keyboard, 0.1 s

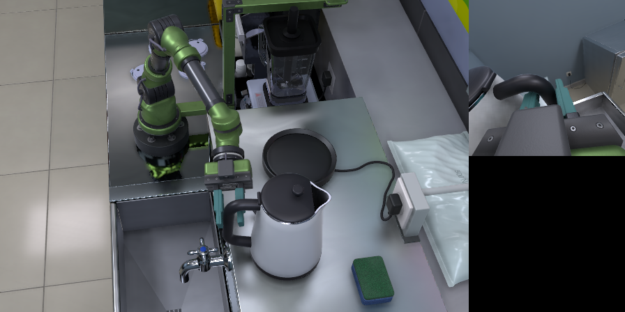R 1 1057 699, 4 24 -97, -99 15 0, 31. Camera 1197, 1 77 63, 100 -1 0

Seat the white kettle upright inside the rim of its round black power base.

> d1 r7 x6
